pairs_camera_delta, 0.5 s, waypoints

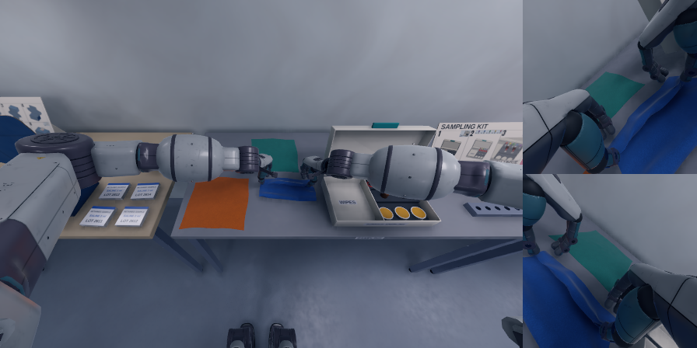R 214 25 806, 0 63 77, -22 -76 62, 27, tips 21 34 153, 30 81 155, 6 82 154. L 12 15 814, 0 63 78, -34 73 -59, 27, tips 21 -34 154, 30 -81 154, 6 -81 154. Base. Head 0 50. Camera 673, 0 -64 -77

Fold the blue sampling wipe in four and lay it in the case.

R: position x=+0 y=-5 z=-6 rotation rx=-0.1 ry=+0.1 rz=+0.0 thumb thumb_x=+0 thumb_y=+0 thumb_z=+0 index index_x=-1 index_y=+0 index_z=+0 middle middle_x=+0 middle_y=+0 middle_z=+0 | L: position x=+0 y=-4 z=-6 rotation rx=+0.1 ry=-0.1 rz=-0.1 grip=-1 thumb thumb_x=+0 thumb_y=+0 thumb_z=+0 index index_x=+0 index_y=+0 index_z=+0 middle middle_x=+0 middle_y=+0 middle_z=+0 | base forward=+0 left=+0 turn_left=+0.0 | head pan=-0.1 tilt=+0.0
